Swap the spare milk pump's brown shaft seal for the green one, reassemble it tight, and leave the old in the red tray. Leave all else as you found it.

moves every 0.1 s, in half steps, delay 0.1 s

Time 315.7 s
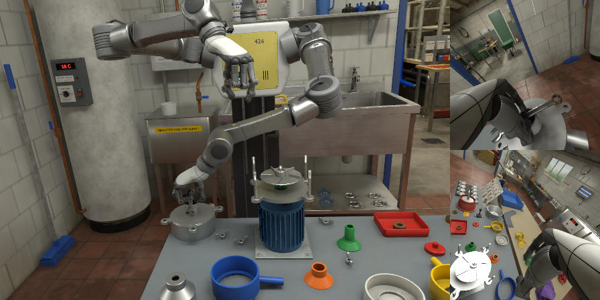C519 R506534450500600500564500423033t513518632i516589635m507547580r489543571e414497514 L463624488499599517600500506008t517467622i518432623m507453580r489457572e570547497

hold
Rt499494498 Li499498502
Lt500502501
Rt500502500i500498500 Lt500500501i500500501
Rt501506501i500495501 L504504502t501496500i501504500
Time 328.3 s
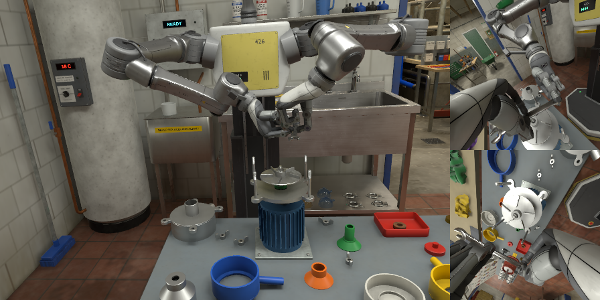C519 R546564481594500465500600500000t518544633i519555634m507547570r489544562e419509510 L542562461505598517596500474000t518462622i519439624m507451568r489454560e628509500

R500498502t503530485m500501498r499502499 Lt500501500i500498500
R500498502t504530485m500501499 Lt499504500i499495500m500501504r500502504
Rt503530485 Lt499507500i499492500m500501506r500501506
Rt503530485 Lm500500506r500501506
Rt503530485 Li499496500m500500506r500501506
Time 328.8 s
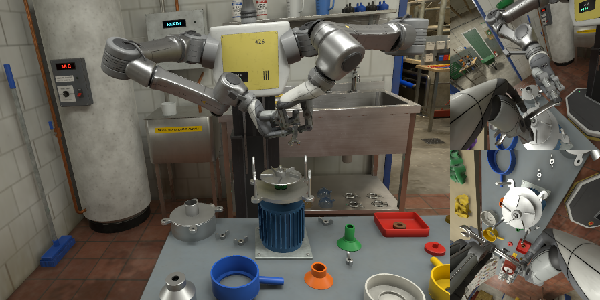C519 R546564481594500465500600500000t518544633i519555634m507549568r488547560e419509510 L542562461505598517596500474007t517466622i519433624m507452572r489455564e628509500

Rt503530485 Lm500501506r500501505
Rt503530485 Lr500501504
Rt503530485 Lm500500502
Rt503530485 L500492504m500500501
R498498504t503530485 L500486504
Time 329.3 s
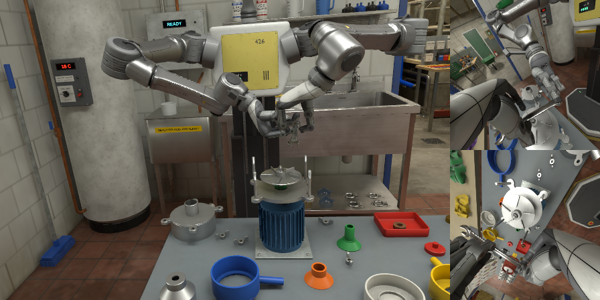C519 R546564481594500465500600500000t518544633i519555634m507549568r488547560e419509510 L542562461505598517596500474012t516469622i518429624m507453579r489456571e628509500

R491498515500496500500t503530485 L498476502500498500500
R483498532500490500500t503530485 L498468502498494500500
R465498558500480500500t503530485 L500476500496480500500
R451498581502472500500t503530485 L502494498494466501500e528484517
R442502588504468500500t503530485 L503516494492450501500
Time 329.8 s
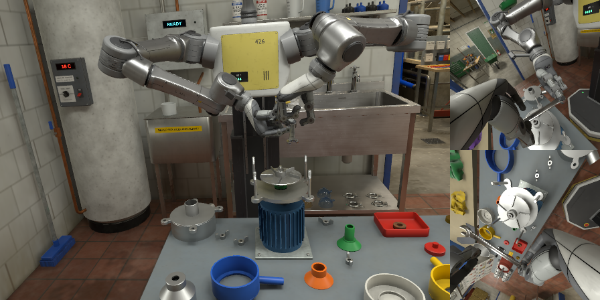C519 R543564487596500472500600501000t518544633i519555634m507549568r488547560e415507512 L542557461504599516598500480012t516469622i518429624m507453580r489456571e630506501

R438508582504466500500t503530484 L505532489488440499500
R433524555504464500500t503530484 L507544487486434499500
R428540525504462502500t503530485 L507546487486432499500
R430552503504462502500t503530485 L505544485488434497500
R437556494502466500500t503530485 L503542486490440497500
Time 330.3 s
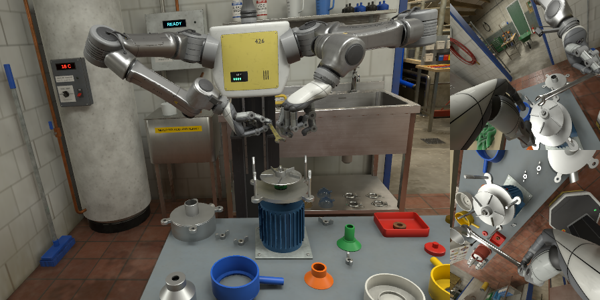C519 R527569504600501501499600504000t518544633i519555634m507549568r488547560e404499521 L543565457499600507595499531012t516469622i518429624m507453580r489456571e640504509

R455556494502476500500t503530485e513504489 L501534488490452497500
R476552498500488500500t503530485 L501524492492466499500
R492538501t503530485 L502510498494482499500
R498524502500498502500t503530485
R500512504t503530485
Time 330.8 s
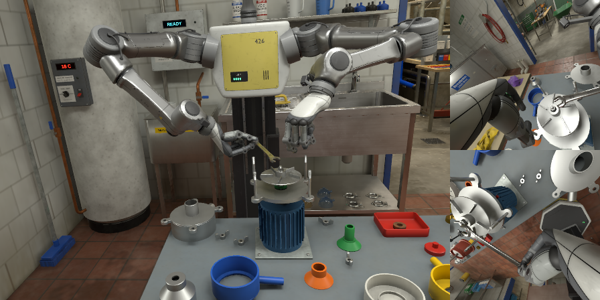C519 R517582504598500518499600506000t518544633i518555634m507549568r488547560e404501520 L544573454500600500577500563012t516469622i518429624m507453580r489456571e642510510

R500504502t503530485 L498500502500500500500
R498500502498500500500t503530485
Rt503530485
R500498502t503530485
Rt503530485 L500498504
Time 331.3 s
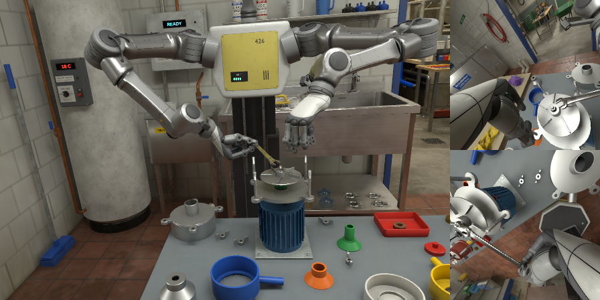C519 R517584504598501519498600506000t518544633i519555634m507549568r488547560e405501520 L544573453500600500577500564012t516469622i518429624m507453580r489456571e642511510

Rt503530485
Rt503530485
Rt503530485 Lt500499500i500501500
R498500498498500498500t503530485
R497504494496498498500t503530485
R499510492t503530485
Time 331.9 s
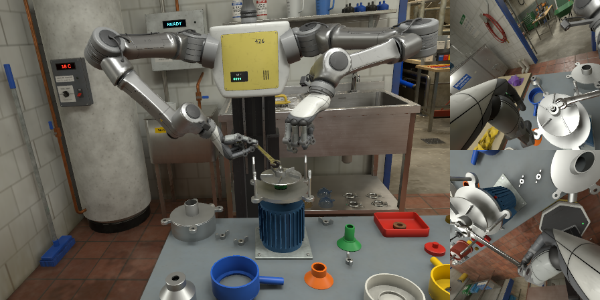C519 R517584504598501519498600506000t518544633i519555634m507549568r488547560e405502520 L544573454500600500577500564011t516469622i518429624m507453580r489456571e642511510

R501514494t503530485
R502516498502498500500t503530485
R500516500502498502500t503530485
R500512502502500502500t503530485
R500506502t503530485
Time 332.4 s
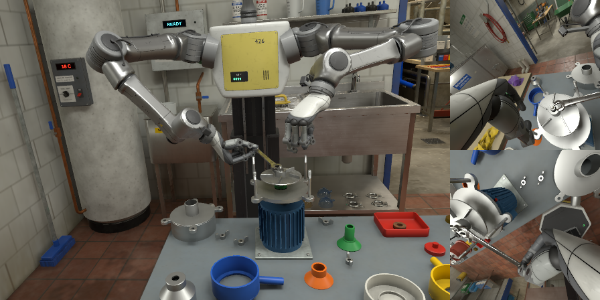C519 R517587502598501521498600506000t518544633i519555634m507549568r488547560e406504518 L544573454500600500577500564011t517468622i518430624m507453580r489456571e642511510

R500502502502500500500t503530485
Rt503530485
Rt503530485
Rt503530485
Rt503530485
R500498500t503530485
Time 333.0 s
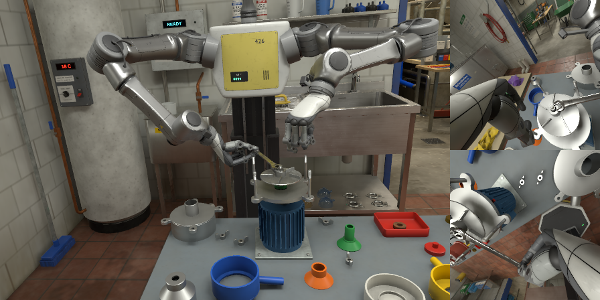C519 R517589502598501521498600507000t518544633i519555634m507549568r488547560e407505518 L544573454500600500577500564011t517468622i518430624m507453580r489456571e642511510

R502498498t503530485
R502500496t503530485
R502500498t503530485
R502500498t503530485i505473485
R504498496t503530485
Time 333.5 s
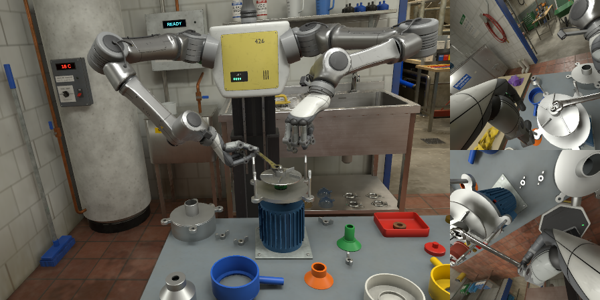C519 R517589501598501521498600507000t518544633i519555634m507549568r488547560e408505517 L544573454500600500577500564011t517468622i518430624m507453580r489456571e642511510

R504500496t503530485
R504500496t503530485
R504500496t503531485
R503498494t503531485
R503498494t503531485
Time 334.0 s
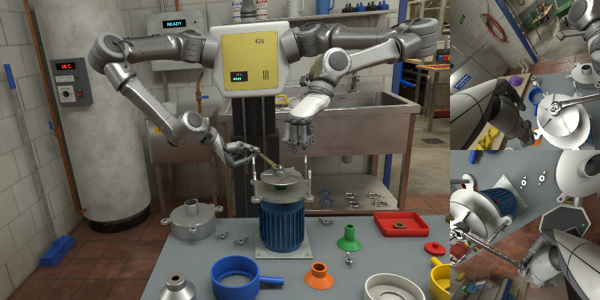C519 R518589500598501521498600507000t518544633i519555634m507549568r488547560e408506517 L544573454500600500577500564011t517468622i518430624m507453580r489456571e642511510

R506498495t503531485
R506498495t503531484
R504498496t503531484
Rt503531484
Rt503531484
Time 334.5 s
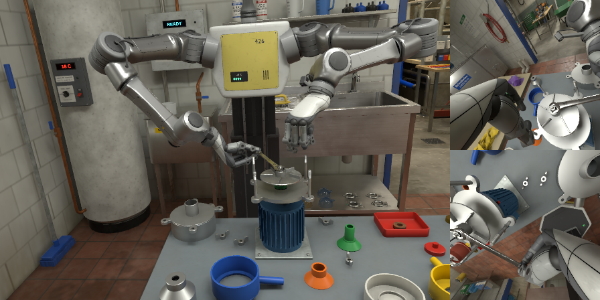C519 R519589499598501521498600507000t518544633i519555634m507549568r488547560e409505516 L544573454500600500577500564011t517468622i518430624m507453580r489456571e642511510

Rt503531484
Rt503531484
R500500498500498500500t503531484
R497500490500494500500t503531484
R495498486500492500500t503531484
R501498494500498500500t503531484
R510498499500506500500t503531484
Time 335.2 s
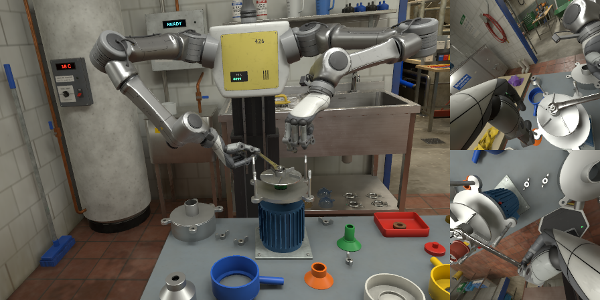C519 R518589498597501525498600507000t518544633i518555634m507549568r488547560e411505515 L544573454500600500577500564011t517468622i518430624m507453580r489456571e642511510

R514500501500512500500t503531484
R518500502500514500500t503531484
R525500506500520500500t504531484
R533498509500524500500t504531484
R539498510500530500500t504531484
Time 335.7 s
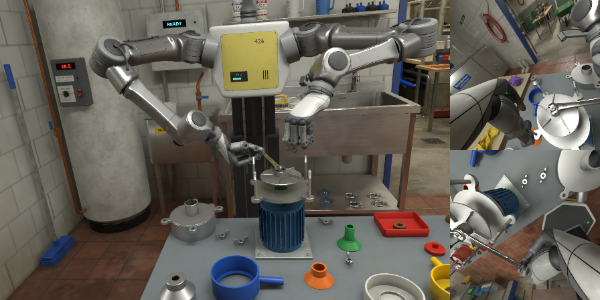C519 R522589499599501513498600507000t518544633i518555634m507549568r488547560e409508517 L544573454500600500577500564011t517468622i518430624m507453580r489456571e642511510

R545498510500534500500t504531484
R549498507500538500500t504531484
R549498505500536500500t504531484e502592516
R544498502500530498500t504531484e509586513
R536498499500522498500t504531484e513566509
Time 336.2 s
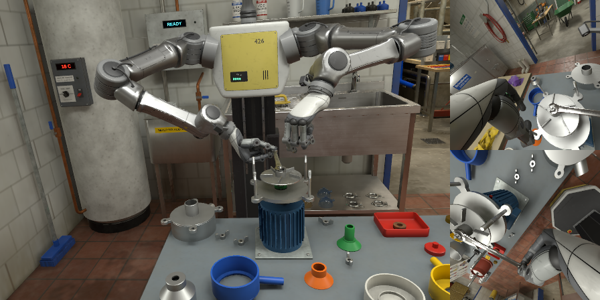C519 R533589501599502483499600507000t518544633i518555634m507549568r488547560e406525521 L543573454500600500577500564011t517468622i518430624m507453580r489456571e642511510

R522496496500512498500t503531484e510534503
R512496497t503531484e506512499
Rt504531484
Rt503531484
R508498495500502498500t503531484
R510498495500504498500t503531484
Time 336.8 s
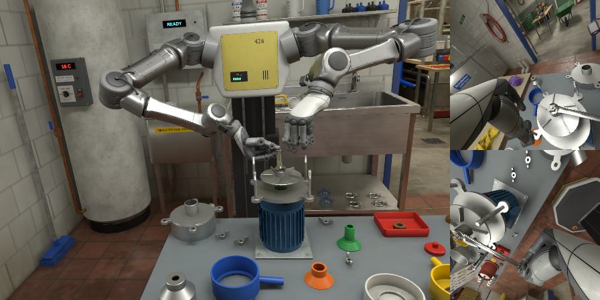C519 R535589501597502476500600507000t518544633i518555634m507549568r488547560e407534522 L543573454500600500577500564011t517468622i518430624m507453580r489456571e642511510

R514498495500506498500t503531484
R514496495t503531484
R514496495498504498500t503531484
Rt503532484
R508498495500502500500t503532484
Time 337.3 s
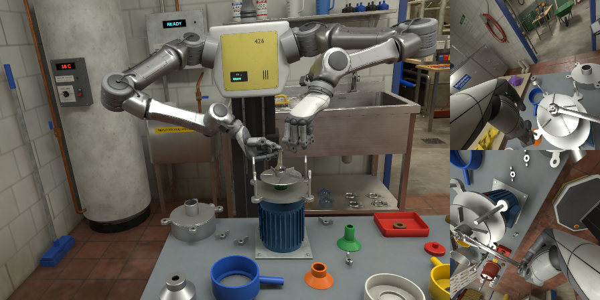C519 R537589500596501473501600507000t518544633i518555634m507549568r488547560e408536522 L544573454500600500577500564011t517468622i518430624m507453580r489456571e642511510

Rt503532484
Rt503532484
R508498495498502498500t503532484
R510498495498504498500t503532484
R514498495500506498500t503532484
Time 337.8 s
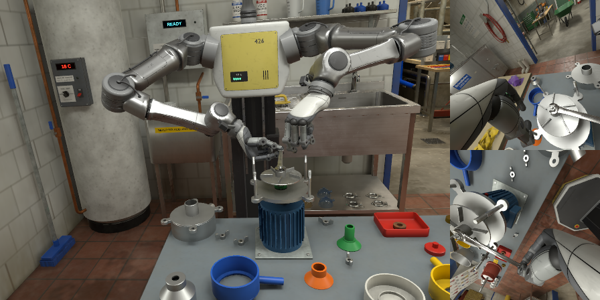C519 R537589500596502472500600507000t518544633i518555634m507549568r488547560e408537522 L544573454500600500577500564011t517468622i518430624m507453580r489456571e642511510

R518496494500508498500t503532484
R516496494500508498500t503532484
R512496495t503532484
Rt503532484
Rt503532484i505474486
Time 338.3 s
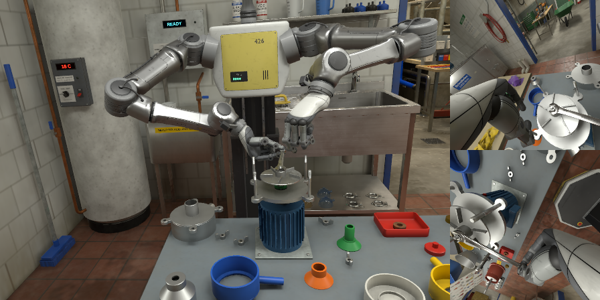C519 R538589500594501466501600507000t517544633i518555634m507549568r488547560e410541523 L543573454500600500577500564011t517468622i518430624m507453580r489456571e642511510

Rt503532484
Rt503532484
R511498493498502500500t503532484
R513498493498504500500t503532484
R515496493500504498500t503532484
R517496492500504498500t504531485i506472484
Rt504531485
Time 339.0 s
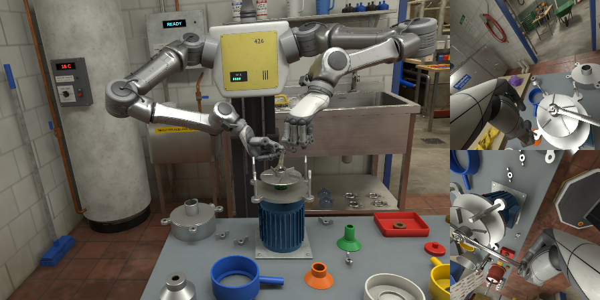C519 R539589500594502465501600507000t517544633i518555634m507549568r488547560e410542523 L543573454500600500577500564011t517468622i518430624m507453580r489456571e642511510

R515496493t504531484
Rt504531484
Rt504531484
R511496493498496498500t504531484 L504498502500504502500t500501500
R503496494498490498500t504531484 L503490506502514502500
R493496495500484498500t504531484 L503480510504528502500
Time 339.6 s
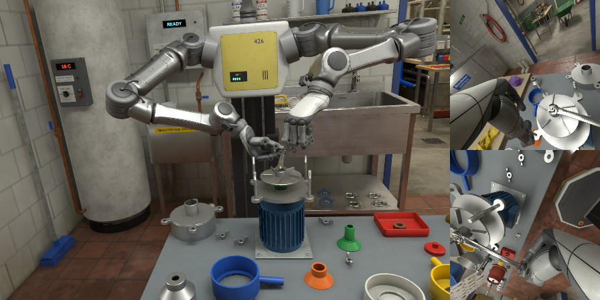C519 R539589500594501465501600507000t517543633i518554634m507549568r488547560e410542523 L543573454500600500578500563011t517469622i518430624m507453580r489456571e642511510

R485496495500482500500t504531484 L503466512508548503500
R482496498500484500500t504531484 L499456514513564505500
R486498501t504531484 L494448517513570505500
R493498507t504531485 L490446519514572503500
R495496515t504531485 L490446519514574501500
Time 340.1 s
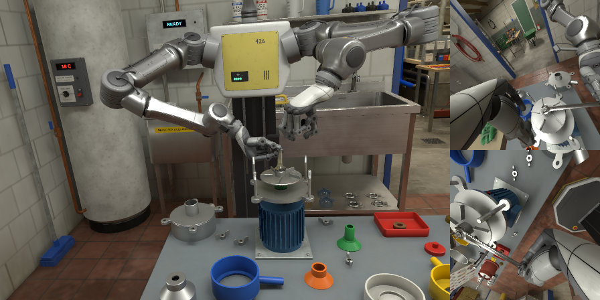C519 R536589500597501477500600507000t517544633i518554634m507549568r488547560e407533522 L544565457499600507597499525012t516469622i518430624m507453580r489456571e640502508

R496494522t504531485 L490452519514568501500
R497494526t504531485 L492464519512550501500
R499486528t504531484 L495476515508532499500
R498474526t504531484 L499488510
R500466520t504531485 L501494506
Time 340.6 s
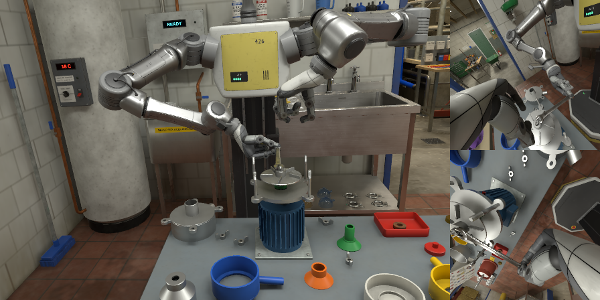C519 R535588505597501476500600507000t517544633i518554634m507549568r488547560e406534523 L542555461504599516597501476012t516469622i518430624m507453580r489456571e629503501

R499466512t504531485
R503466506t504531485
R508464503498502498500t504531485
R520456498498504498500t504531484
R531440491498508500500t504531484e528476473
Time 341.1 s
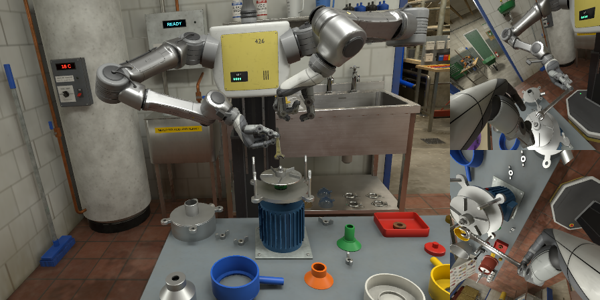C519 R535579507597501476501600507000t517544633i518554634m507549568r488547560e405529522 L542555461504598517597500474012t516469622i518430624m507453580r489456571e628502501

R537434470498510500500t504531484e537458464
R535446442498510500500t504531484e535454467
R528460419498510500500t504531485
R519470406500508500500t504531485
R514476412500506500500t504531485
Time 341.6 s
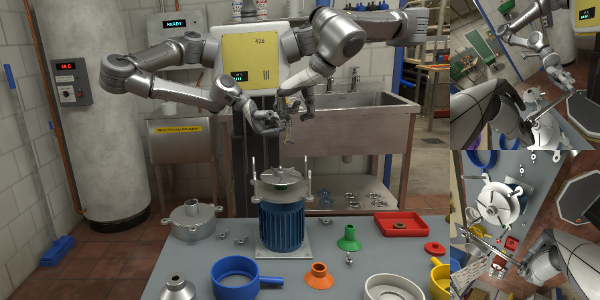C519 R544566496595501468501600506000t517544633i518554634m507549568r488547560e413519514 L542555461504598517597500474012t516469622i518430624m507453580r489456571e628502501

R508484433498506500500t504531484
R504490461t504531484
R500494484t504531484
R500496498t504531485
Rt504531485
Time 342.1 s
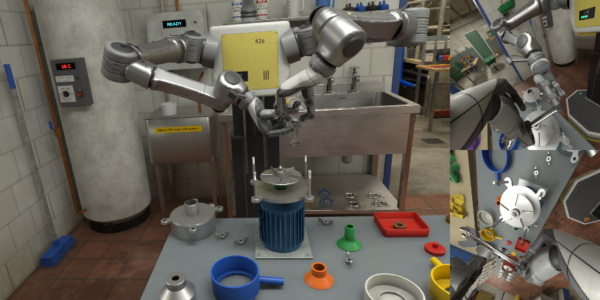C519 R546563480594501465501600506000t517544633i518554634m507549568r488547560e418511511 L542555461504598517597500474012t516469622i518430624m507453580r489456571e629502501

Rt504531485
Rt504531485
Rt504531484
Rt504531484 L500500502
Rt504531484 L500506502
Rt504531485 L502516502500496500500
Rt504531485 L502524502500494500500
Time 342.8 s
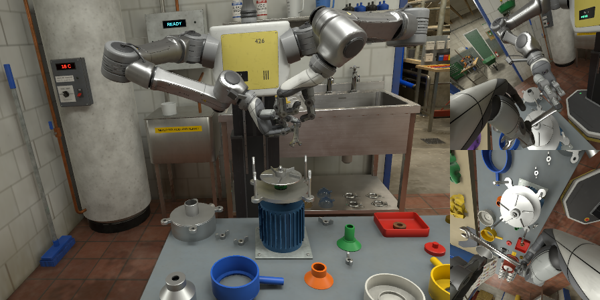C519 R546563480594501465501600505000t517544633i518554634m507549568r488547560e418511511 L542555461504598517597500474012t516469622i518430624m507453580r489456571e629503501

Rt504531485 L502528502
Rt504531485 L502528502500498500500
Rt504531484 L500526502
Rt504531484 L498518502
Rt504531484 L498510502
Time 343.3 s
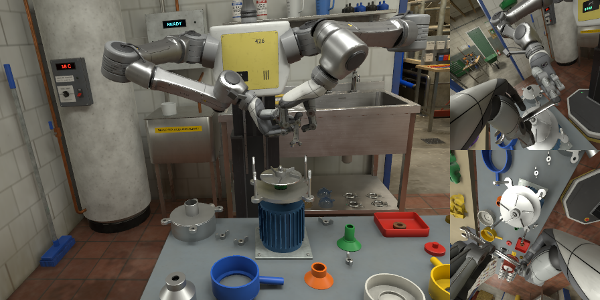C519 R546563480594501465501600506000t517544633i518554634m507549568r488547560e418511511 L543562461504598517597500477012t516469622i518430624m507453580r489456571e629507501

Rt504531485 L498504504
Rt504531485
Rt504531485
Rt504531485 L500498502
Rt504531485 Lt500497500i500503500
Rt504531484 Lt501495500i501505500
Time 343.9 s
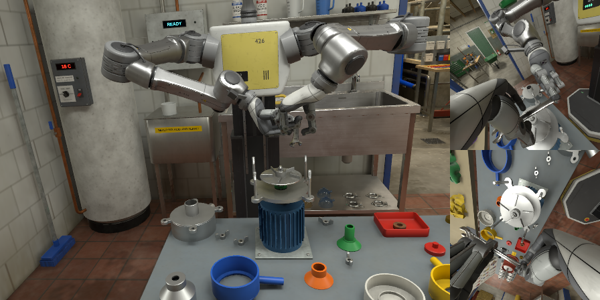C519 R546563480594501465501600506000t517544633i518554634m507549568r488547560e418511511 L543564461504598517597500477012t516469622i518430624m507453580r489456571e629507501

Rt504531484 Lt501495500i501505500
Rt504531484 Lt501495500i501505500
Rt504531485 Lt501495500i500505500
Rt503531485 Lt501495500i500505500
Rt503531485 Lt500498500i500501500
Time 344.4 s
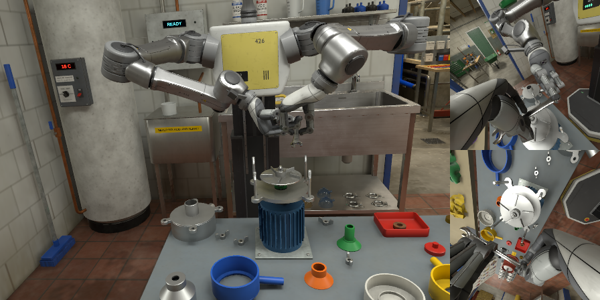C519 R546563480594501465501600506000t517544633i518555634m507549568r488547560e418511511 L543564461504598517597500477001t518462622i519436624m507453580r489456571e629508501

Rt503531485 Lt500498499i501503498
Rt503531485 Lt500496498i501505497m500500497r500500498
Rt503531485 Lt500496498r500500497
Rt503531485 Lt500495498m500500496r500500497
Rt503531485 Lm500500497r500500497
Rt503531485 Lt501494498i501505498m500500497r500500497
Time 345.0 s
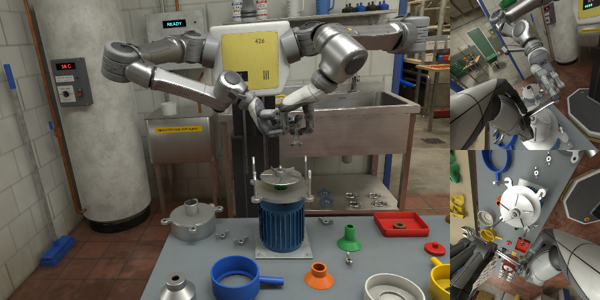C519 R546563480594501465501600506000t517544633i518555634m507549568r488547560e418511511 L543564461504598517597500477000t518461622i519438623m507453577r489456568e629507501

Rt503531485 Lt501493498i501506498m500500497r500500497
Rt503531485 Lt501492497i501507497m500500497r500499497
Rt503531485
Rt503531485e500500500 Lt501492497m500500497r500499497e496522498
Rt503531485 Le498542500
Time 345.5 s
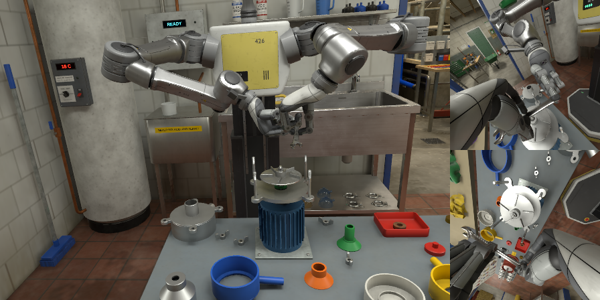C519 R546563480594501465501600506000t517544633i518555634m507549568r488547560e418512511 L543564461504598517597500477000t518461623i519438623m507453572r489456564e629508501

Rt503531485 Le496554500
Rt503531485 Lt500492497m500499498r500499498
Rt503531485 Le492520497
Rt503531485
Rt503531485
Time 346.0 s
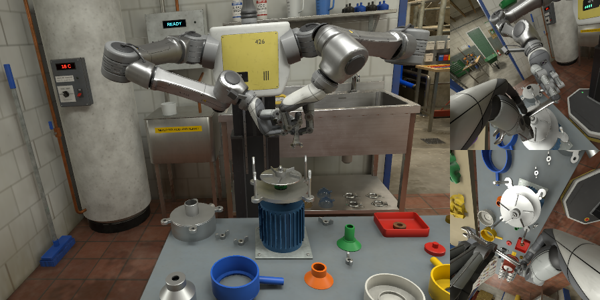C519 R546563480594501465501600506000t517544633i518555634m507549568r488547560e418512511 L543564461504598517597500477000t518461623i519438623m507452568r489454560e630516501

Rt503531485
Rt503529486i506473485
Rt501515494i502486494 Lt500491496m500499499r500499500
Rt500499500i500499500 Lt500491496
Ri500501500 Lt500493497i501505498
Lt500494498i501504499m500501502r500501502
